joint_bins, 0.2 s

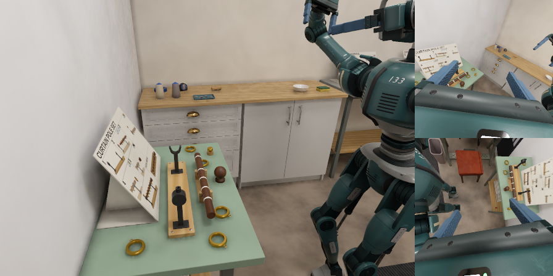R joints 145 51 -80 95 -43 101 -33, 308 -171 565, 26 46 -85, 94 9 33, 110. L joints 80 43 -7 105 -85 89 8, 429 205 574, 56 -79 -23, -81 -59 3, 110. Torso joints 477. Base. Camera 847 854 605, -9 -90 -43, -99 10 -1

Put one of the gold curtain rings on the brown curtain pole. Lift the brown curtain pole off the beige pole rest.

127 128 127 127 127 128 127 255 128 127 127 127 127 128 127 255 128 140 127 128
